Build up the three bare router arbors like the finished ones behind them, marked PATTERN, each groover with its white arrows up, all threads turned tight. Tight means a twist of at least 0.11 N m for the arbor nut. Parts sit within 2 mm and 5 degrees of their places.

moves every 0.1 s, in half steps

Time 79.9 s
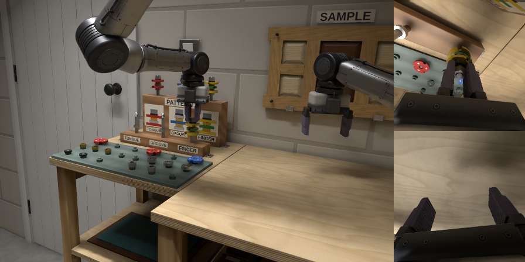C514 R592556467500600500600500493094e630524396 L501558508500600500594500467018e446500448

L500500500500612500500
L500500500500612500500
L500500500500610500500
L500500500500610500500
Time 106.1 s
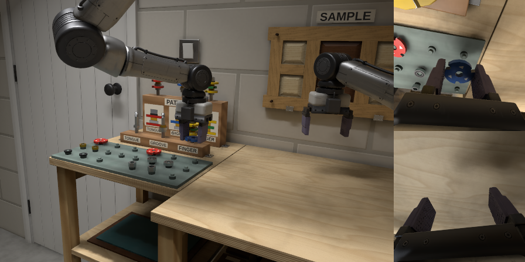C514 R592556467500600500600500493094e630524396 L502566479500600500588500453047e438497433

L465422558
L457432568
L453444576
L450456580
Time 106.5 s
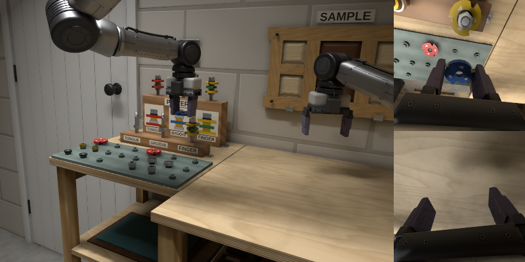C514 R592556467500600500600500493094e630524396 L492549494500600500588500453047e433488440

L448468584
L446478587
L450486582
L455492572502500500500
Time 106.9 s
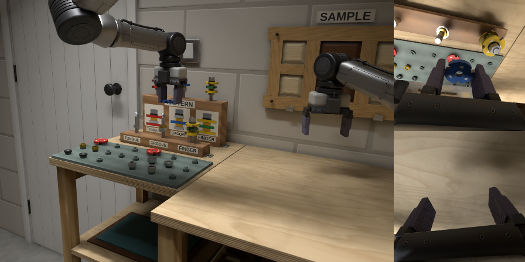C514 R592556467500600500600500493094e630524396 L481544513500600499588500453047e433485448

L466496556
L476500539
L487502519
L496500506
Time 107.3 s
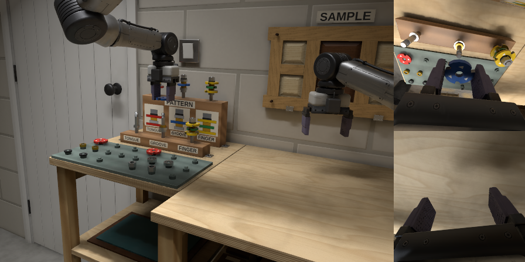C514 R592556467500600500600500493094e630524396 L475543522500600500588500453047e434485452

hold
hold
L500538500
L500572500
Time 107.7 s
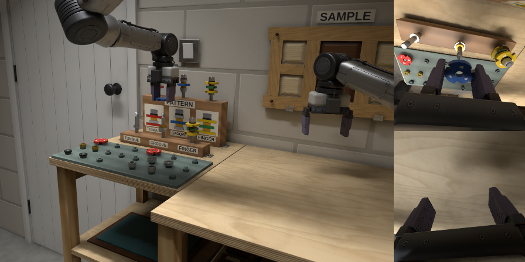C514 R592556467500600500600500493094e630524396 L475544522500600500588500453047e435486452

L502566498
L500538500
L498530500
L500536500
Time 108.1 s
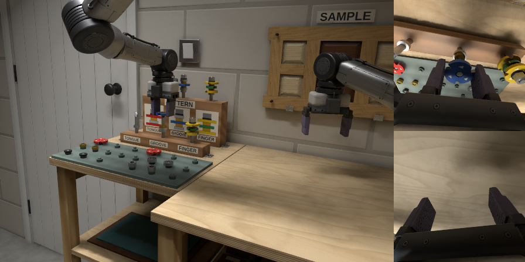C514 R592556467500600500600500493094e630524396 L475557522500600500588500453047e438490452

L502536500
L500534500
L500524500
L500514500500500500511
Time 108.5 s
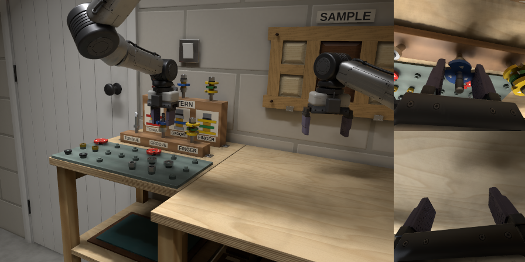C514 R592556467500600500600500493094e630524396 L475564522500600500588500453047e441493452

hold
hold
hold
hold
hold
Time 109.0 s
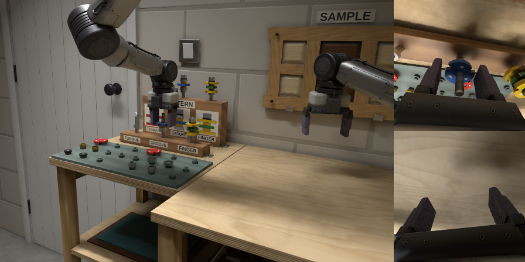C514 R592556467500600500600500493094e630524396 L475565522500600500588500453058e441493452

L493484486
L483470469
L464470448
L449478436500500500474
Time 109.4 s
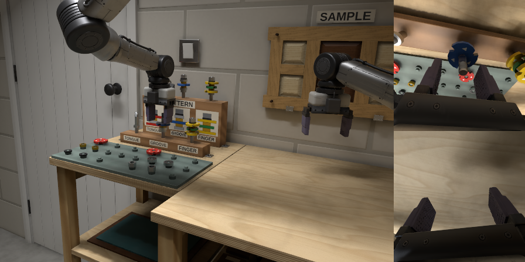C514 R592556467500600500600500493094e630524396 L473561517500600500588500453058e435489446

L427496443
L410514460
L403526472
L403532474
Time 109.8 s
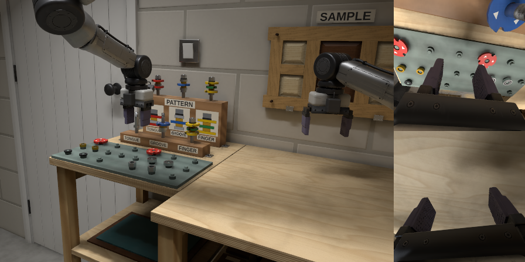C514 R592556467500600500600500493094e630524396 L453562505500600500588500453048e426479438

L405534476
L407536480
L413540482
L421538482
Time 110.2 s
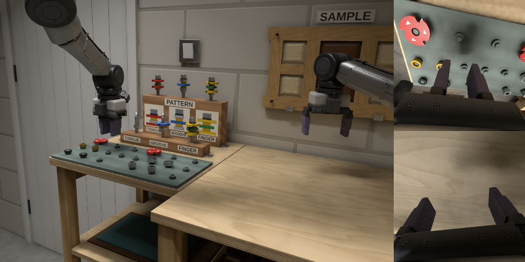C514 R592556467500600500600500493094e630524396 L435569501500600500588500453032e424477435

L439532483
L459524490
L480514497
hold
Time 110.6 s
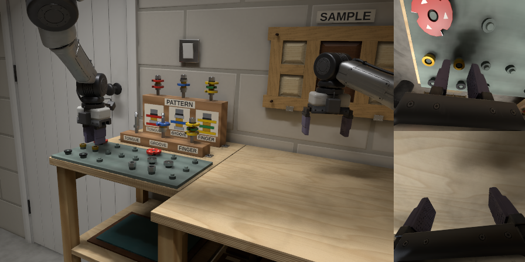C514 R592556467500600500600500493094e630524396 L423576498500600500588500453032e425478434

hold
hold
L502516500
L500532500500500500494
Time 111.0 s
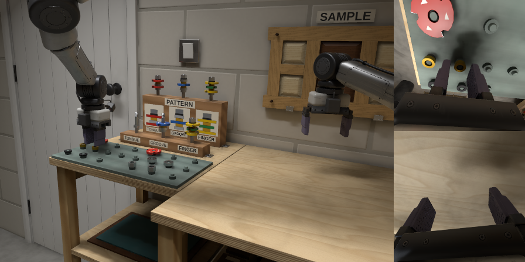C514 R592556467500600500600500493094e630524396 L423577498500600500588500453032e425479435

L502528498
L500512498
L498502500
hold
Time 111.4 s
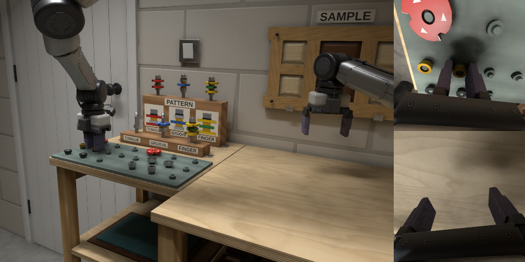C514 R592556467500600500600500493094e630524396 L423581498500600500588500453026e427482435

L500502500500500500487
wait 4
L500500500500500500490
hold
hold
L502484502
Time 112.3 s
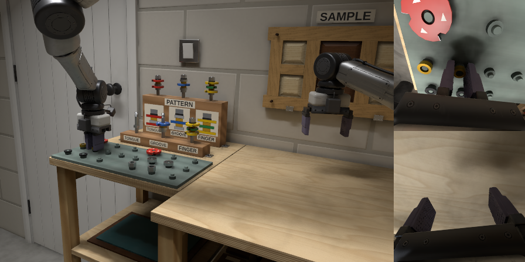C514 R592556467500600500600500493094e630524396 L423581498500600500588500453020e427482435

L504462502
L512438507
L527426511
L545422520
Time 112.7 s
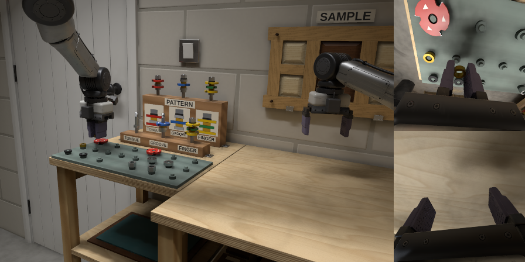C514 R592556467500600500600500493094e630524396 L426569500500600501588501453020e422474434

L559426527
L574438533
L582450536
L588462538
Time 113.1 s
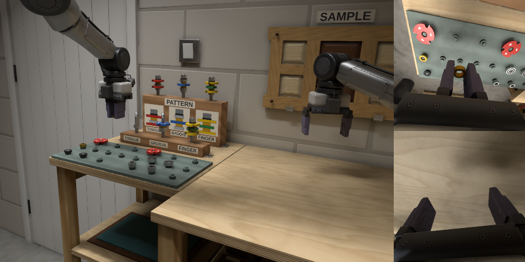C514 R592556467500600500600500493094e630524396 L439556505500600500588500453020e421471437

L590470540
L592478542
L592484542
L588492538
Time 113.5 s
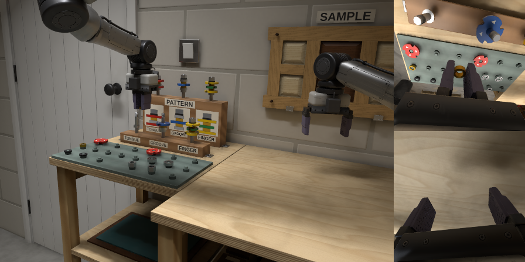C514 R592556467500600500600500493094e630524396 L459550514500600500588500453020e428480444

L578498535
L559500525
L539500518
L518500509
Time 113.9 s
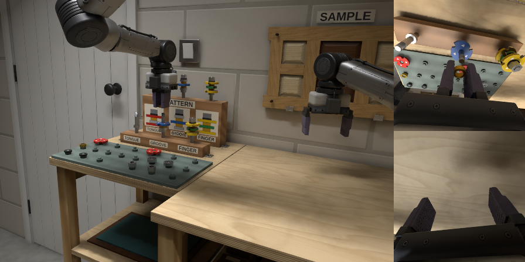C514 R592556467500600500600500493094e630524396 L475549521500600500588500453020e435487451

hold
hold
L500514500
L500528500
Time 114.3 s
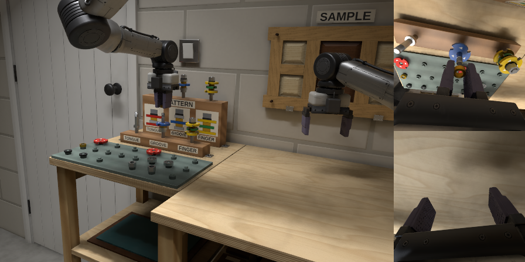C514 R592556467500600500600500493094e630524396 L475550522500600500588500453020e436488452

L502530498
L500526500
L498526500
L500530500
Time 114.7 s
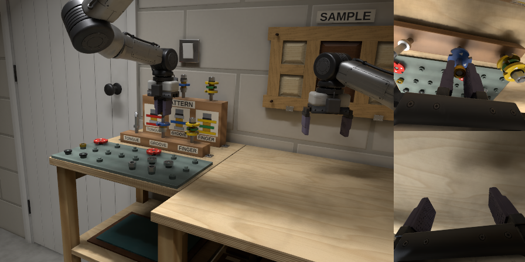C514 R592556467500600500600500493094e630524396 L475556522500600500588500453020e438490451

L500530500
L500528500
L500520500
L500512500500498500511
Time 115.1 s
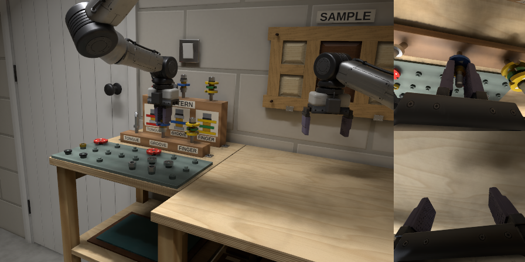C514 R592556467500600500600500493094e630524396 L475562522500600500588500453020e440492451

hold
L500502500500500500500
hold
hold
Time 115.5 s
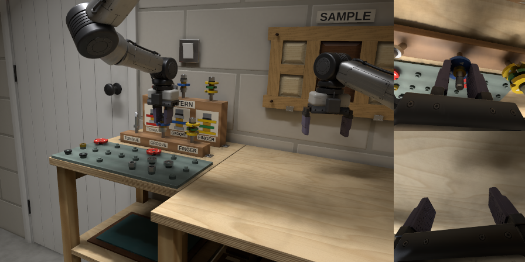C514 R592556467500600500600500493094e630524396 L475563522500600500589500454031e440493451

hold
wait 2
L493486484
L484470467
L475468443
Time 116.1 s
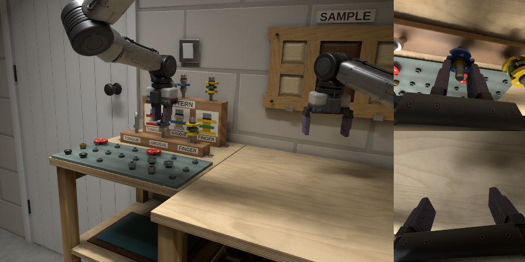C514 R593556467500600500600500493094e630524396 L474561519500600500589500454031e437490449

L476478423500500500508e448452450
L494502408
L514520405
L532534404
